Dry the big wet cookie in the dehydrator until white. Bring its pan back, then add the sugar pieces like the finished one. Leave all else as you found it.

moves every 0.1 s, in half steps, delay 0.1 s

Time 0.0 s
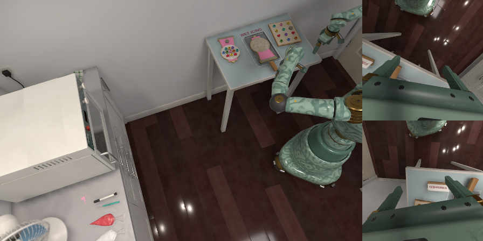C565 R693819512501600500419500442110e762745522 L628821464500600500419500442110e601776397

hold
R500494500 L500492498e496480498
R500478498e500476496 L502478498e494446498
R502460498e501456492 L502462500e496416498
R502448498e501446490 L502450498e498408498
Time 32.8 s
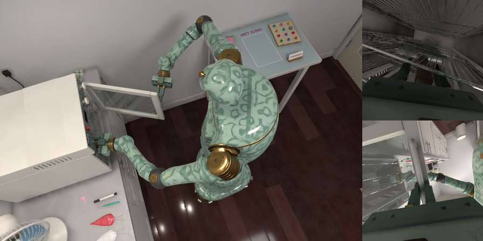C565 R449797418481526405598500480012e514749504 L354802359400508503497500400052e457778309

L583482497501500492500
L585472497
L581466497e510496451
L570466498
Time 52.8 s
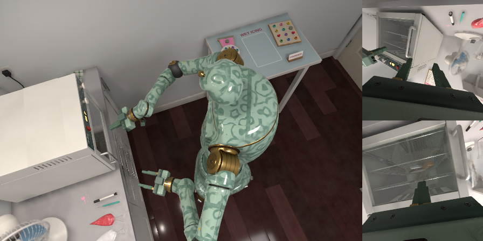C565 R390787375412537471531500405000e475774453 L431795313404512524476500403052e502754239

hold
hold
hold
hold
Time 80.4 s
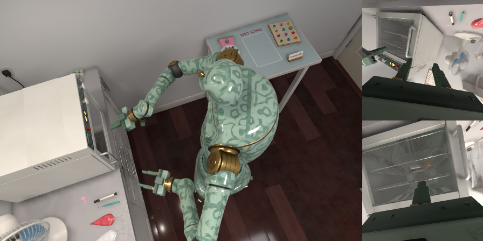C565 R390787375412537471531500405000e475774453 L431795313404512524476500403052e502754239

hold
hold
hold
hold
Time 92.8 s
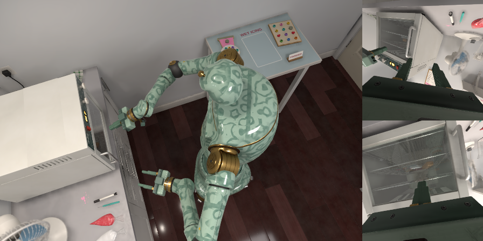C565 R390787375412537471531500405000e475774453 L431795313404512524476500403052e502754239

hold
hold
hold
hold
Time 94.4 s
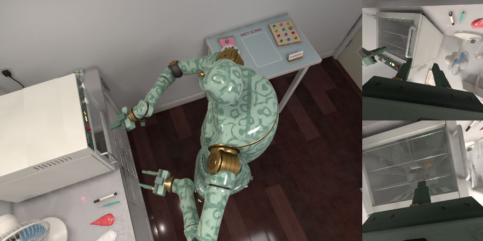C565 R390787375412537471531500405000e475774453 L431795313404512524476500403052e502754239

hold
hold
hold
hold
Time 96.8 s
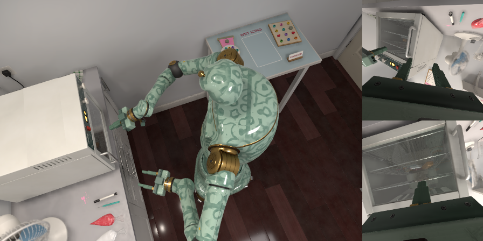C565 R390787375412537471531500405000e475774453 L431795313404512524476500403052e502754239

hold
hold
hold
hold
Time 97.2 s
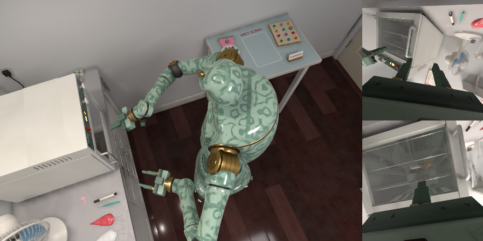C565 R390787375412537471531500405000e475774453 L431795313404512524476500403052e502754239

hold
hold
hold
hold
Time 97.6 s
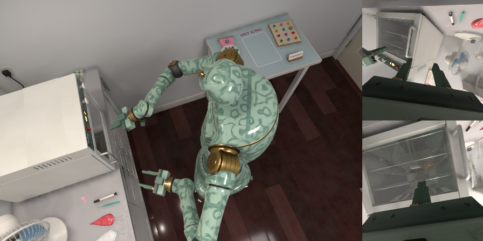C565 R390787375412537471531500405000e475774453 L431795313404512524476500403052e502754239

R499484494497500510500
R497468490492500521500
R497456486490500529500
R497450484489500533500e507516491
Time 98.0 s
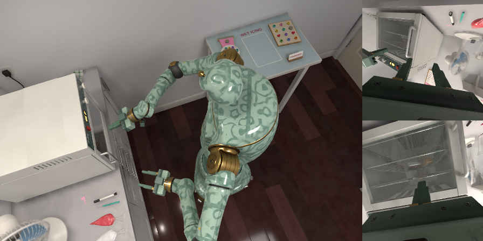C565 R389783374409528470531500405000e476776452 L431795313404512524476500403052e502754239

R497446482489500535500
R499444482487500535500
R499446482487500535500
R499446484487500535500
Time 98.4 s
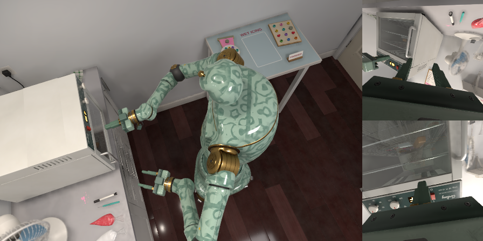C565 R388774370405506469531500405000e477779449 L431795313404512524476500403052e502754239

R497448484489500535500e506516474
R495452486489500535500e502510472
R489458485492500527500
R483466485495500518500
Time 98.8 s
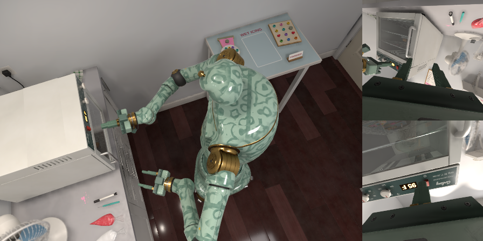C565 R388763367407480469531500405000e478782444 L431795313404512524476500403052e502754239

R473470486497500510500
R469478487
R478488494
R494494498
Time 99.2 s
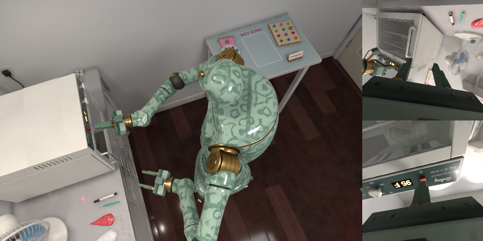C565 R382757364409471470531500405000e475780438 L431795313404512524476500403052e502754239

hold
hold
hold
hold
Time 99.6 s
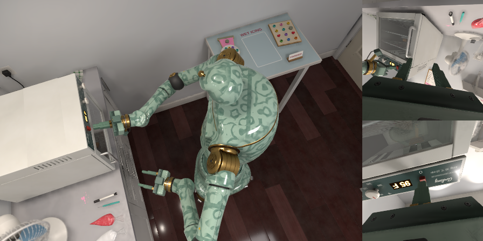C565 R381756363409471470531500405000e475779437 L431795313404512524476500403052e502754239

R500502502
hold
hold
hold
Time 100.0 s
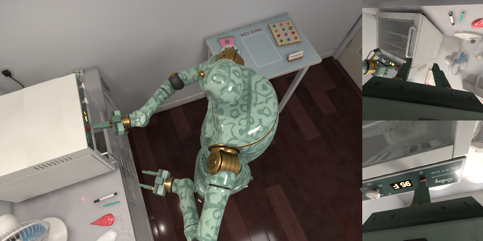C565 R381757364409471470531500405000e475779437 L431795313404512524476500403052e502754239

hold
R498500500
R494500498
R490498495
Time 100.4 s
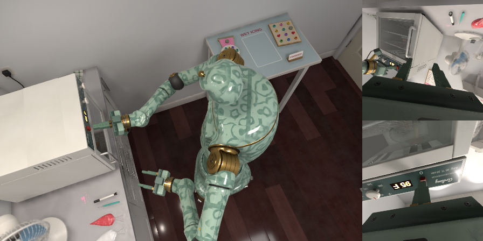C565 R381757364409471470531500405000e475779437 L431795313404512524476500403052e502754239

R490498497
R490498497
R490498497
R490498497
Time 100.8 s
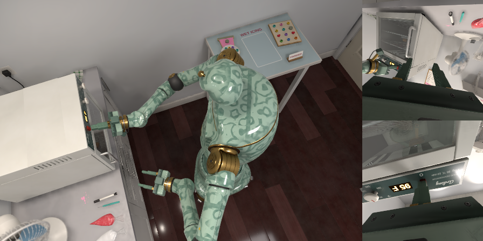C565 R379757363409471470531500405000e474778435 L431795313404512524476500403052e502754239

R484498495
R480498494
R480494494
R482492495
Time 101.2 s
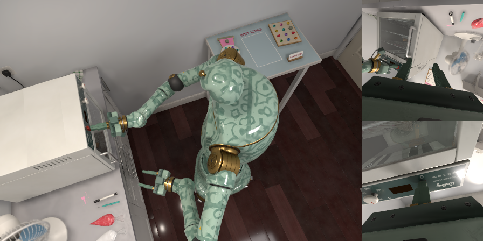C565 R378758362409472470531500405000e474778434 L431795313404512524476500403052e502754239

R500500500500500500500
hold
hold
hold
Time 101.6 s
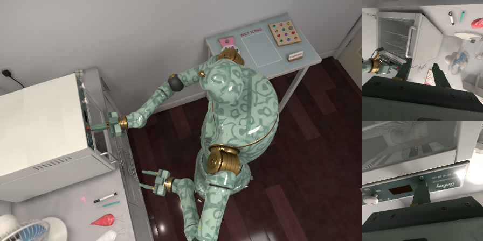C565 R377758362409472470531500405000e474778434 L430795313404512524476500403052e502754239

hold
hold
R528504506500500498540
R553512510502496496540
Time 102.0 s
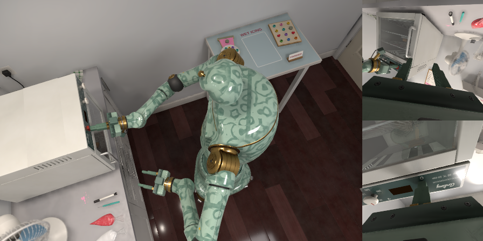C565 R377758362409472470532500405000e474778434 L431795313404512524476500403052e502754239

R558536501507490487525e518520548
R546556484512484477500e507502543
R538572473516480471500e499492536
R537576469516480471500e497486532
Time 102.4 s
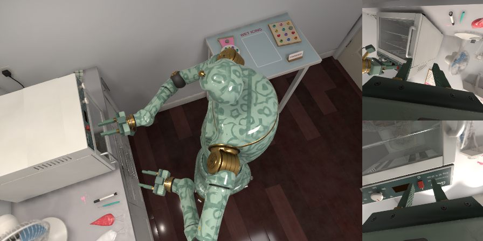C565 R388764362409482463537501407044e477782442 L431795313404512524476500403052e502754239

R539574471516480471500
R538572473516480471500
R538572473517480469500
R536570475516480471500
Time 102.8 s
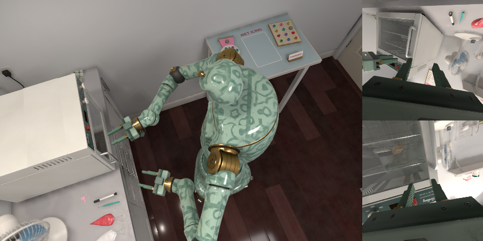C565 R397782355415508448552502415044e476777448 L431795313404512524476500403052e502754239

R532560479514482475500e483468509
R525546484510488481500e486472505
R515524491505494488500
hold
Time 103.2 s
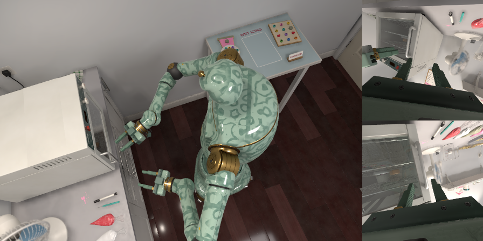C565 R403794351424526441561500421044e473773450 L431795313404512524476500403052e502754239

hold
hold
hold
hold
hold
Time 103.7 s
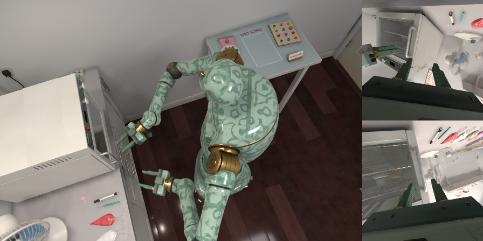C565 R403794350424527440562500421044e473772450 L431795313404512524476500403052e502754239

R500498500
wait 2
R481500484
R464504471500500502500
R459506466
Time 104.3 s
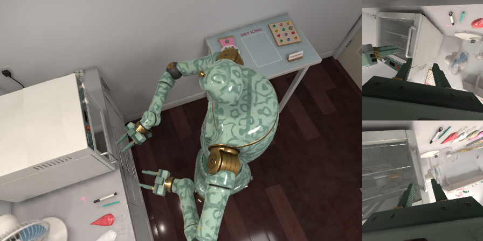C565 R401794350424527440562500421044e472772448 L431795313404512524476500403052e502754239

R464508471
R468506475
R472508478
R472508476
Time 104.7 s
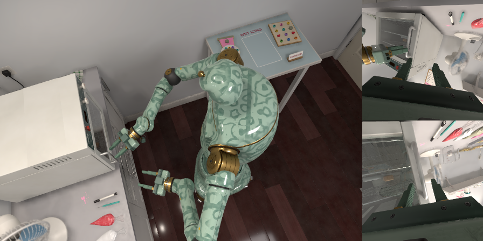C565 R393796343424526440562500421044e470771438 L431795313404512524476500403052e502754239

R474508478498500500500
R485504487
hold
hold
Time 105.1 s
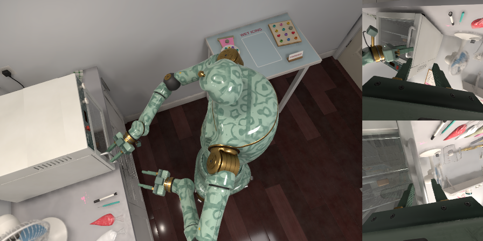C565 R388797339424526440562500422044e470771431 L430795313404512524476500403052e502754239

R500500502500500500460
R500500500500500500460
R500498500500500500477
hold
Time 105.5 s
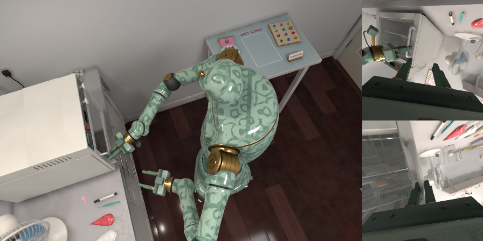C565 R388797339424526440562500422011e470771431 L431795313404512524476500403052e502754239

R502498502
R511498507500498500500
R523498512500494500500
R535500517500492500500
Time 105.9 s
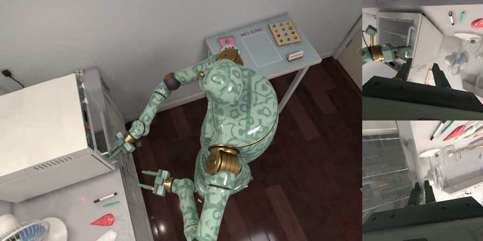C565 R389797339425526439563500422012e470771432 L430795313404512524476500403052e502754239

R544500524500492500500e502500548
R559500535500490500500
R572500546502486500500
R582500557500482500500
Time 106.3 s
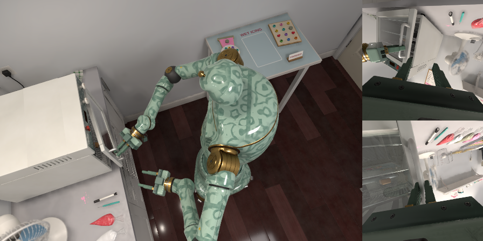C565 R402797346431526432570500429012e472771447 L431795313404512524476500403052e502754239

R585502565500480500500
R582502573500480500500
R580502577500482500500
R573502582500482500500
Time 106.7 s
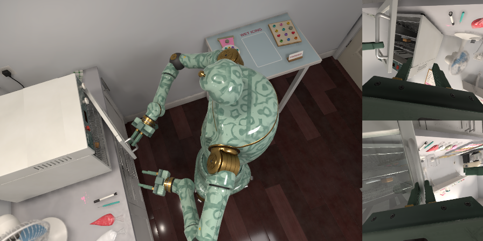C565 R418797358441525423579500439012e477771463 L431795313404512524476500403052e502754239

R569502586502482500500 L496500504
R563502589502482500500 L480498520500496500500
R557502593502482500500 L458496541500494500500
R550502596500480500500 L439496559500492500500
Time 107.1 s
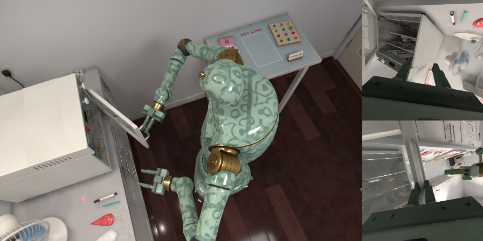C565 R434797378455525414589500454012e492764487 L426795317403512522478500402052e498759241

R546502600500482500500 L430496566500492500500
R540502604502482500500 L426494570500490500500
R533502605502482500500e564462549 L428494570500490498500
R525502606502482500500 L426496570500490498500
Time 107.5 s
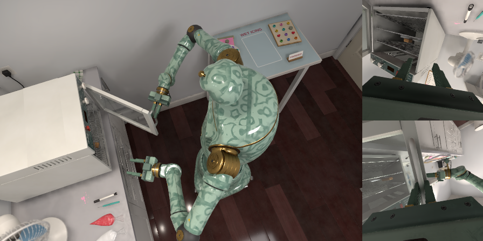C565 R443797395468525409594500467012e501757497 L413794329402512516484500401052e488769250

R519502604500484500500 L428496570500490500500
R511502589500488500500 L426496570498490500500
R504502571502492500500 L426496570500492500500e439518587
R499502540502496500500 L426496568500492500500
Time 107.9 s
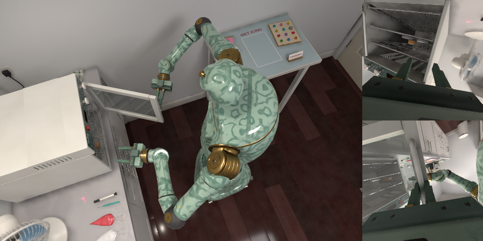C565 R449797415480525405598500479012e512751503 L398793344401512509491500400052e474779268

L428494566500492500500
L441496557500492498500
L456498543500494498500
L476500522
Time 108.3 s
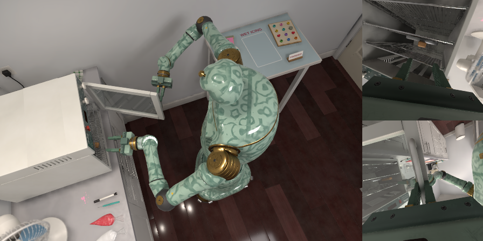C565 R449797418482526405598500481012e514750504 L385792357401512503497500400052e464780285

L489500507
L498500500500500500500
hold
hold
hold
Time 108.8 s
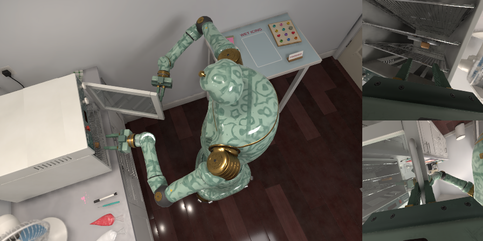C565 R449797418482526405598500481012e514750504 L383791359401512503497500400052e463780290

hold
L498502500
L496504500
hold
hold
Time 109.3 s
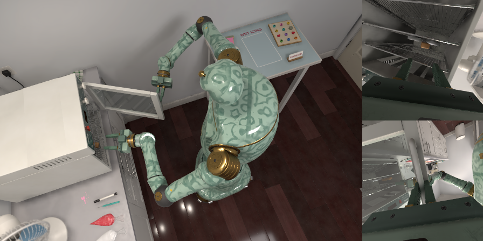C565 R449797418482526405598500481012e514750504 L383792359401512503497500400052e463781290

hold
L474514500
L446528500
L426536500
L416538501500502500500
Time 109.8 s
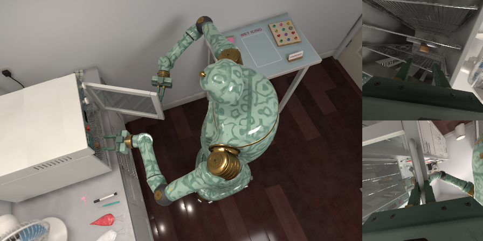C565 R449797418481526405598500481012e514750504 L377795359401512502498500400052e462781292

L414534501
L418526501
L434518503
L448510504
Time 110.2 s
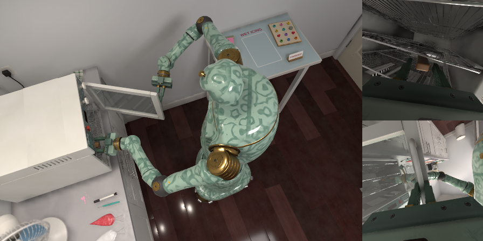C565 R449797418481526405598500481012e514750504 L360801359401512503497500400052e459780302

L456504502
L462504501
L478502502
L492500501
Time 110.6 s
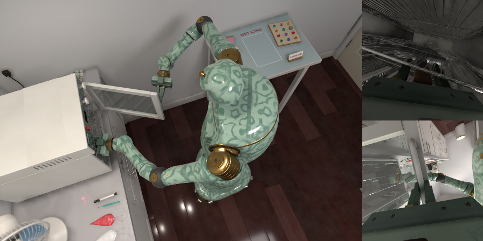C565 R449797418481526405598500481012e514750504 L350803359401512503497500400052e457778311

hold
L498502498500500500460
L498502500500500500460
L498502500500500500460
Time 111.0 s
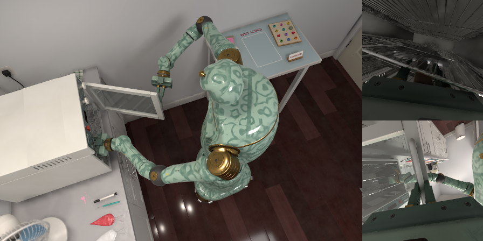C565 R449797418481526405598500481012e514750504 L349803359401512503497500400031e457778312

L500500500500500500490
L500500500500500500490
L504496500500500500490
L510490501
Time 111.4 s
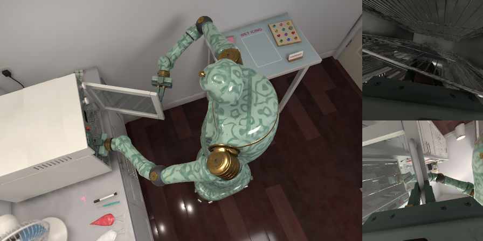C565 R449797418481526405598500481012e514750504 L349803359401512503497500400028e457778312

L518484499
L524482498e501496468
L526478498
L524474500
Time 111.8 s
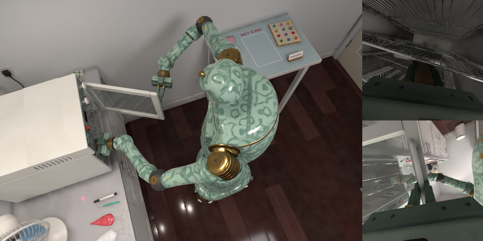C565 R449797418481526405598500481012e514750504 L354801359401514503497500400028e457778307

L516480501
hold
hold
hold
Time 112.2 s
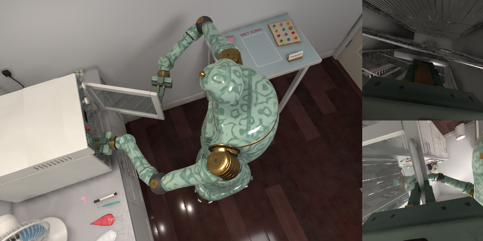C565 R449797418481526405598500481012e514750504 L357798359401514503497500400028e457777303

L498496500501500506500
hold
L504498502500502506500
L514496505499508508500
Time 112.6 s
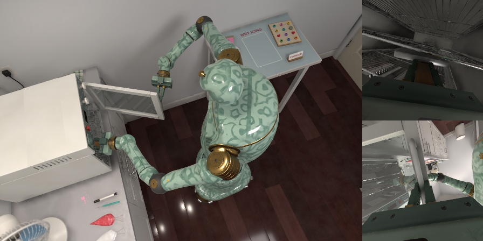C565 R449797418482526405598500481012e514750504 L357798359401513504496500400028e457777303

L526496506501516510500
L536494505501520508500
L556496503500522506500
L579494496500524506500
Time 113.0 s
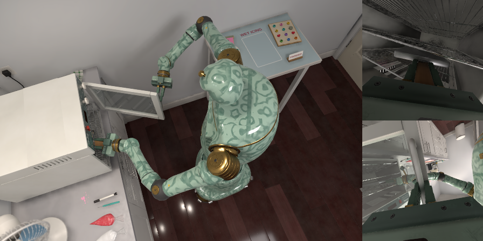C565 R449797418481526405598500481012e514750504 L363798360402510516484500401028e459779296

L597496490501524506500
L602496484502522504500
L600498482502520504500
L596496478502520504500
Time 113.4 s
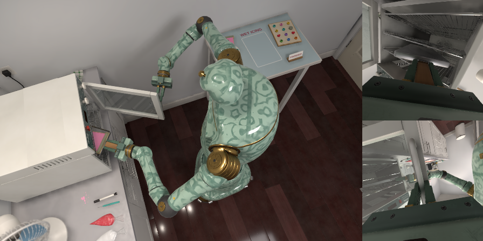C565 R449797418481525405598500481012e514750504 L384798358406510532467500405028e467779279

L595496470502520504500
L590496457502518504500
L587496447502516504500
L581496440502516504500
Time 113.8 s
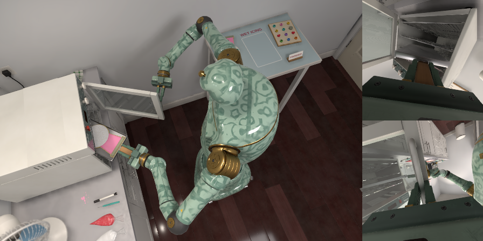C565 R449797418481525405598500481012e514750504 L404798350412509546454500411028e478776263

L578496436502516504500
L574498434500516502500
L572498430500514502500
L568498425502512502500
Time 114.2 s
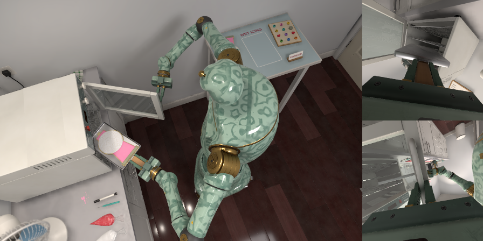C565 R449797418481525405598500481012e514750504 L420798337418510557443499418028e492766247

L567498423502512502500
L563496423502510502500
L561498419502510502500
L559498419502508502500
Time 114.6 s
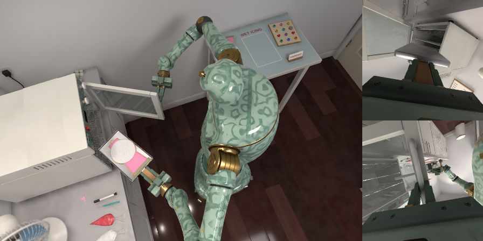C565 R449797418481525405598500481012e514750504 L435798321424509564436499424028e505750237

L561500415502508502500
L562498411502506502500
R489502485502506500500 L553500418502498502500
R484502453502512500500 L536500433502486502500
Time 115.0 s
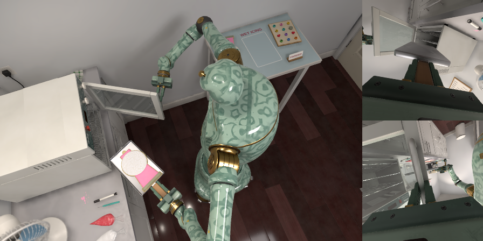C565 R449797418481525405598500480012e514750504 L448798303428510569431499428028e513734235

R476502422502516500500 L520502448504478502500
R468502403502518500500 L514502455504474502500
R460502396500520502500 L514502457504474502500
R454502396500522502500 L514502455502474502500
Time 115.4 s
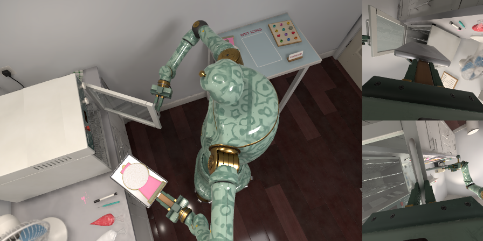C565 R444797397467525409594500466012e505756499 L454799291416509554446499416028e516728235

R448502399502522500500 L514502453502476502500e514494497
R442502401502520500500 L516502453502474502500
R436502404502520500500 L516500453502474504500
R431502408500522502500 L518502453502474504500
